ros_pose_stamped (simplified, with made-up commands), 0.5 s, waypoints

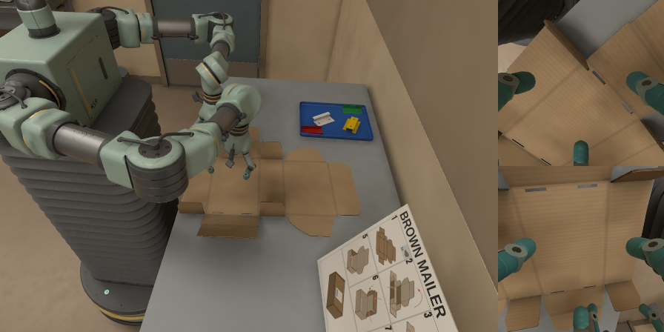R 464 -60 150, -16 9 -98, -85 49 18, 99, tips 0 -57 147, 50 28 147, -50 29 147. L 390 96 113, -3 -1 -100, 16 99 -1, 100, tips 0 58 147, 50 -29 146, -51 -29 147. Base. Camera 582 -693 802, -7 70 -72, 99 10 0
right_pose: {position: {x: 0.4642, y: -0.0605, z: 0.1504}, orientation: {x: 0.498, y: -0.862, z: -0.079, w: 0.046}}
right_gripper: {position: 0.0991}
right_thumb: {thumb_x: 0.0000, thumb_y: -0.0574, thumb_z: 0.1468}
right_index: {index_x: 0.0498, index_y: 0.0285, index_z: 0.1468}
right_middle: {middle_x: -0.0502, middle_y: 0.0288, middle_z: 0.1470}
left_pose: {position: {x: 0.3904, y: 0.0960, z: 0.1131}, orientation: {x: -0.082, y: -0.996, z: 0.006, w: 0.016}}
left_gripper: {position: 0.1000}
left_thumb: {thumb_x: 0.0000, thumb_y: 0.0578, thumb_z: 0.1469}
left_index: {index_x: 0.0500, index_y: -0.0290, index_z: 0.1464}
left_middle: {middle_x: -0.0506, middle_y: -0.0292, middle_z: 0.1469}
base: {forward: 0.0000, left: 0.0000, turn_left: 0.000}

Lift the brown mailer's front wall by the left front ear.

right_pose: {position: {x: 0.4614, y: -0.0320, z: 0.0503}, orientation: {x: 0.729, y: -0.685, z: -0.001, w: -0.001}}
right_gripper: {position: 0.0996}
right_thumb: {thumb_x: 0.0000, thumb_y: -0.0575, thumb_z: 0.1467}
right_index: {index_x: 0.0494, index_y: 0.0282, index_z: 0.1467}
right_middle: {middle_x: -0.0505, middle_y: 0.0289, middle_z: 0.1469}
left_pose: {position: {x: 0.3212, y: 0.1212, z: 0.1179}, orientation: {x: -0.183, y: -0.982, z: 0.011, w: 0.034}}
left_gripper: {position: 0.1002}
left_thumb: {thumb_x: 0.0000, thumb_y: 0.0577, thumb_z: 0.1469}
left_index: {index_x: 0.0498, index_y: -0.0295, index_z: 0.1464}
left_middle: {middle_x: -0.0503, middle_y: -0.0289, middle_z: 0.1469}
